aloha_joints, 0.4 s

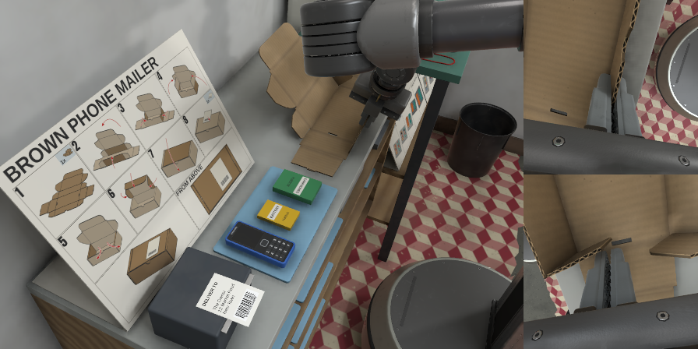R joints 72 25 -94 102 -71 -16 74, 460 -115 884, 0 18 -98, 100 -1 0, 3. L joints 76 14 -110 113 -57 -35 88, 418 31 878, 21 -26 -94, -98 1 -22, 3. Torso joints 830. Base. Camera 281 895 1524, 29 -65 -70, -90 -43 2
[1.332, 0.246, -1.920, 1.972, -0.998, -0.603, 1.536, 0.02, 1.252, 0.435, -1.639, 1.779, -1.243, -0.274, 1.290, 0.03, 0.830, 0.000, 0.000, 0.000]

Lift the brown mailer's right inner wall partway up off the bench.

[1.327, 0.245, -1.921, 1.956, -0.993, -0.589, 1.524, 0.00, 1.332, 0.488, -1.742, 1.768, -1.252, -0.231, 1.262, 0.57, 0.830, 0.000, 0.000, 0.000]
